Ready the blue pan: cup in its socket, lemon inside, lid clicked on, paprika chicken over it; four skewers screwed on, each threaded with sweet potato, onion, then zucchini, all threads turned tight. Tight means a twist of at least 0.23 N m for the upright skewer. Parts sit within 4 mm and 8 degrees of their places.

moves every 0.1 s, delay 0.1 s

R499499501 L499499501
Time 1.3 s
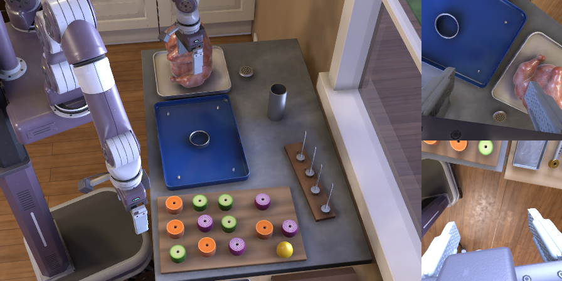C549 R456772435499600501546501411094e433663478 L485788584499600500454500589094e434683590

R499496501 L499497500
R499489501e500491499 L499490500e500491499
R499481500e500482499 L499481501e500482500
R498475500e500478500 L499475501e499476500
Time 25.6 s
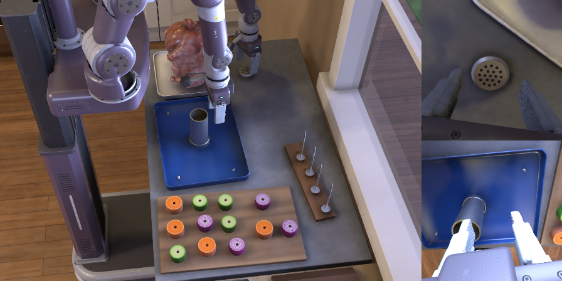C549 R507799538499600500513500401052e491674530 L533835633500600500448500585076e505714625

R520495482499537499500
R519495482499536500500
R519494482500537500500
R520493482500537500500
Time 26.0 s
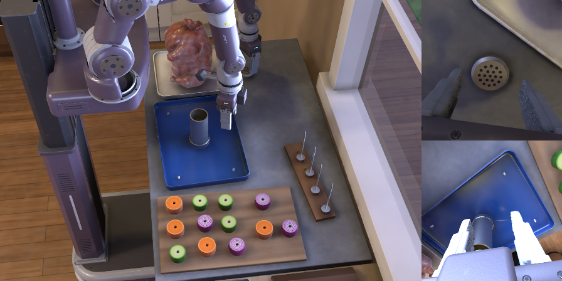C549 R516798531499600500460500408052e494674524 L533835633500600500448500585076e505714625

R520492481500536500500
R521492481500536500500
R523493479500536499500
R524494479499534499500
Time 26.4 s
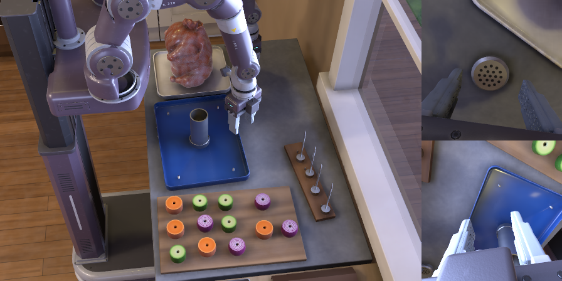C549 R525795523499600501418500443052e497674517 L533835633500600500448500585076e505714625

R520496482499527500500
R514499486500518500500
R507500492500509500500
hold
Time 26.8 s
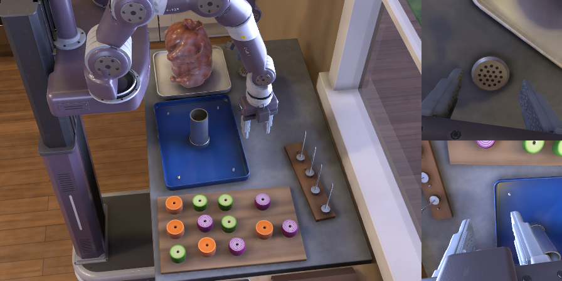C549 R533794516499600501403499475052e500675513 L533835633500600500448500585076e505714625

hold
hold
hold
L499507498500500500496
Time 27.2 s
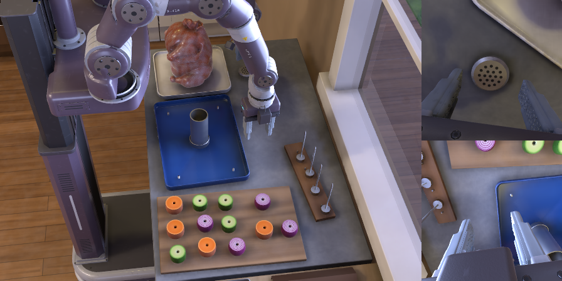C549 R534794516499600500403499475052e500675514 L533835633500600500448500585076e505714625

L499513497
L499512498500500499500
L500508499
L499506500
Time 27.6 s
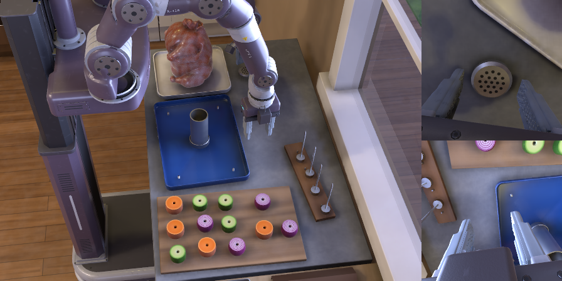C549 R534794516499600500403499475052e500675514 L533840632500600500448500585072e505719624

L499505500
hold
hold
hold
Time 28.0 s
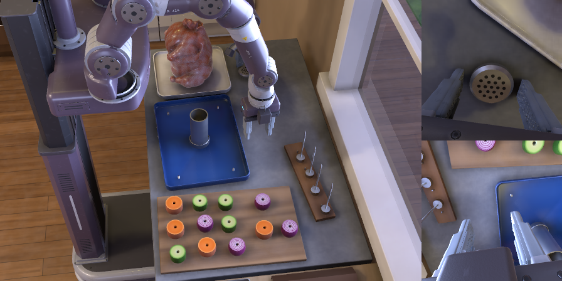C549 R534794516499600500403499475052e500675514 L533842632500600500448500585072e505720624

hold
hold
L499499499
hold
L499499499
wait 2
L499499500500500500460
L499499500500500500460
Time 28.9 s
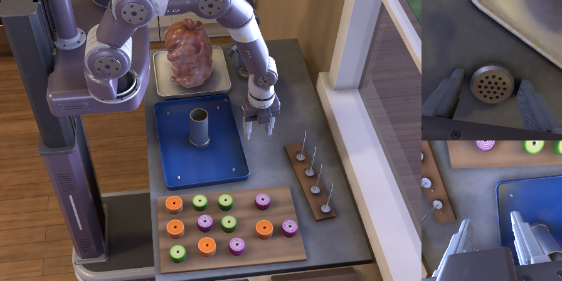C549 R534794516499600500403499475052e500675514 L533842632500600500448500585067e505720624

L499499499500500500460
L499499499500500500490
L499497500500500500490
L499485500500500500490
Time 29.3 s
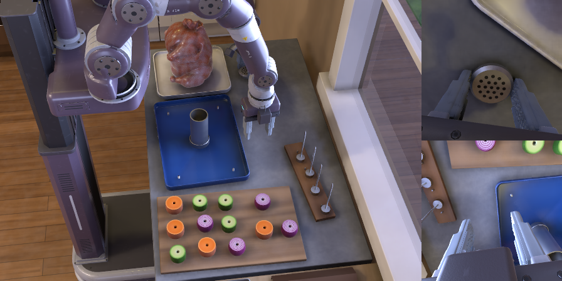C549 R534794516499600500403499475052e500675514 L533841632500600500448500585054e505720624

L498470497
L495456490500499500500
L490449483500498501500
L485448473500498501500
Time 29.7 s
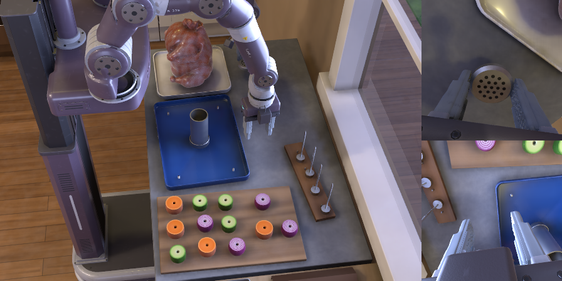C549 R534794516499600500403499475052e500675514 L531825628501600500446500584054e504702622

L481454465499498501500
L477460458499497501500
L475467454499497501500
L474473451499498501500
